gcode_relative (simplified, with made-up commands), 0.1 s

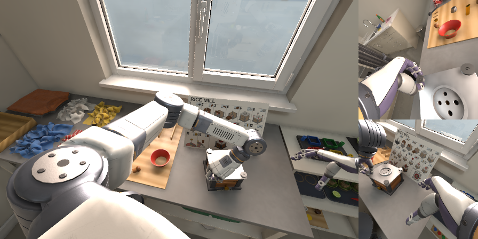R 633 -101 223, -35 26 -90, 61 79 0, 96, tips 15 -12 123, 21 106 124, 4 106 125, -13 107 122, -28 104 102. L 444 152 131, 1 -1 -100, 89 -46 1, 18, tips 16 -31 124, 24 -63 125, 7 -64 125, -10 -43 56, -22 -41 51. Base. Camera 111 56 753, 53 49 -69, 68 -74 0

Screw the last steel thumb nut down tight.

T2 G91 G1 X0.4 Y0.2 Z0.1 A0.0 B0.0 C-0.4 S2.4
T2 M100 (middle) -0.5 1.3 -0.3
